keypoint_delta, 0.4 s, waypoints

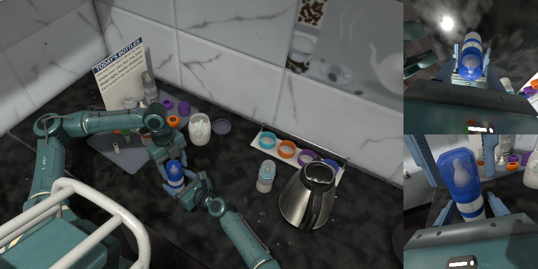R -109 929 583, -70 26 66, 69 0 73, 74. L -106 861 579, 18 96 -20, 76 -1 65, 66. Base. Camera 998, -2 77 64, 100 2 0

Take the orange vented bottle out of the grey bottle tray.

R500500500500500500500501500 L498477503490500490511500508 B500500500
